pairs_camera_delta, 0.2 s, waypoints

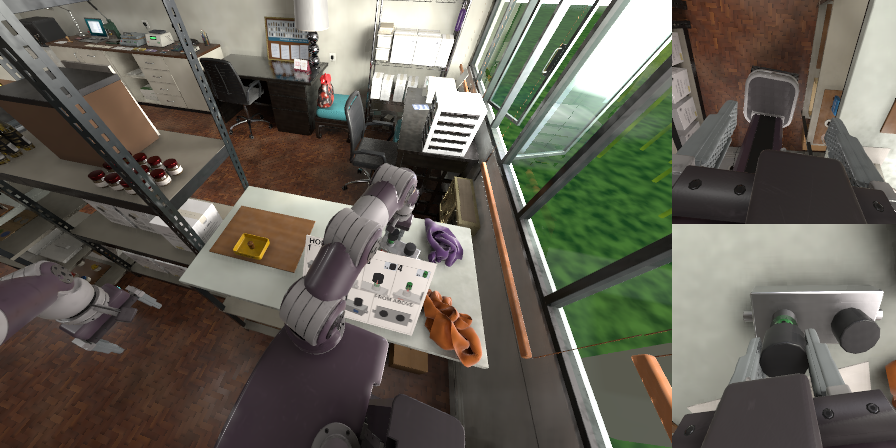R 240 43 936, 0 62 78, 92 32 -25, 43. L -472 237 527, 0 62 78, 36 -73 58, 94. Base. Head -69 52. Camera 874, 0 -62 -79

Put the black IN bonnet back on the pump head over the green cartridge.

R: position x=+0 y=+8 z=+10 grip=-10 | L: position x=+0 y=+0 z=+0 | base forward=+0 left=+0 turn_left=+0.0 | head pan=+0.1 tilt=-0.1
